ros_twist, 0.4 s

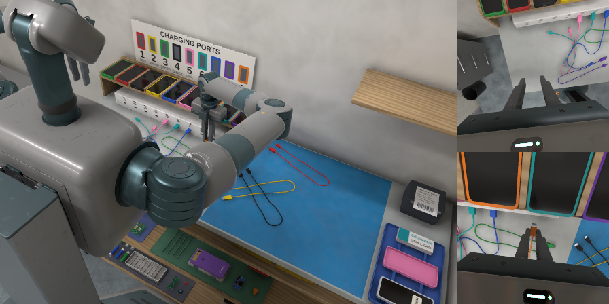R 647 20 911, -1 0 -100, -1 -100 0, 15. L 503 488 1098, -1 0 -100, -1 -100 0, 40. Base. Camera -280 -501 1839, 66 31 -68, 47 -88 6

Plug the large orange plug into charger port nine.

right_twist: {linear: {x: 0.014, y: -0.001, z: -0.039}, angular: {x: 0.00, y: 0.00, z: 0.00}}
right_gripper: {position: 0.000}
left_twist: {linear: {x: -0.001, y: 0.000, z: 0.000}, angular: {x: 0.00, y: 0.00, z: 0.00}}
left_gripper: {position: 0.040}
cmd_vel: {linear: {x: 0.000, y: 0.000}, angular: {z: 0.000}}
